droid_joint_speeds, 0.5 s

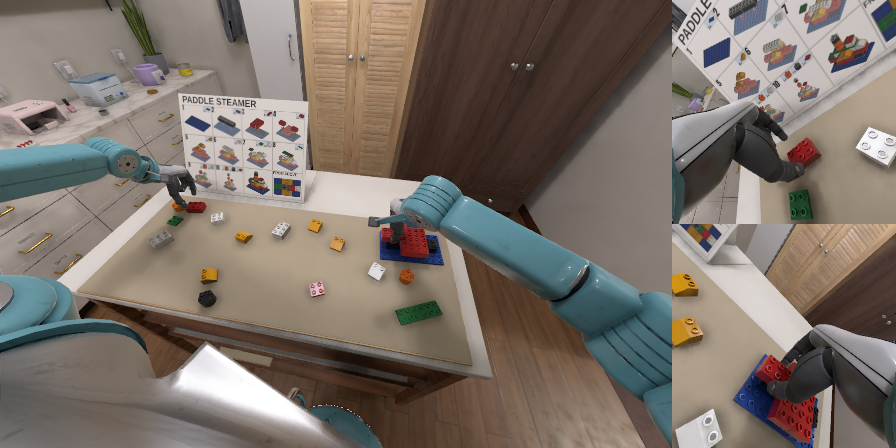R joints 78 5 -79 84 38 -74 57, 549 74 64, 0 1 -100, 94 35 1, 14, tips 15 27 124, 15 67 125, 6 45 63. L joints 72 97 -84 85 81 -34 22, 414 666 58, 0 0 -100, -89 -45 0, 27, tips 16 -18 125, 15 -76 126, 6 -44 74. Torso joints 281. Base. Head 27 47. Camera 150 36 496, 61 31 -73, 45 -89 0

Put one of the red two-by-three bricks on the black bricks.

[-0.04, 0.01, -0.02, -0.02, -0.04, 0.05, 0.00, 1.00, 0.000, 0.000, 0.000, 0.000, 0.000, 0.000, 0.000, 0.000, 0.000, 0.00, 0.00, 0.00, 0.00, 0.00, 0.00, 0.00, 0.72, 0.000, 0.000, 0.000, 0.000, 0.000, 0.000, 0.000, 0.000, 0.000, 0.000, 0.000, 0.000, 0.000, 0.00, 0.00]
